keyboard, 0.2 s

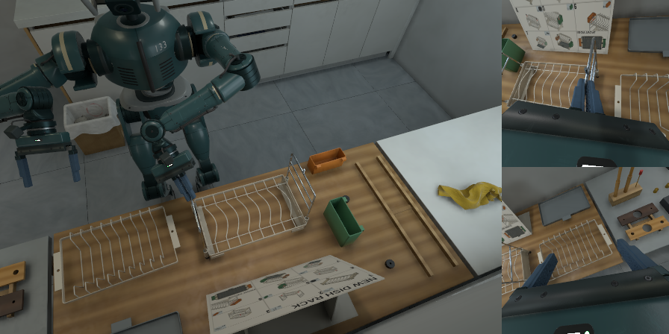R -504 695 431, 11 70 -70, -99 0 -15, 110. L -155 777 435, 45 68 -58, -89 32 -31, 5. Base. Camera 1000, 2 82 57, 100 -3 0

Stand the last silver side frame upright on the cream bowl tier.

L> f5 x5
